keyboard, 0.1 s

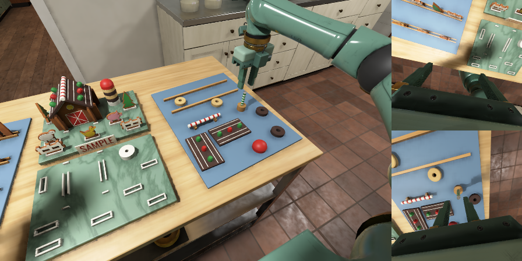R 166 336 515, 0 100 0, 88 0 47, 32. L -431 205 62, -1 100 -1, 91 1 43, 110. Base. Head -25 48. Camera 458, 0 74 67, 100 0 0

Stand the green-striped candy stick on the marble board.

R> f1
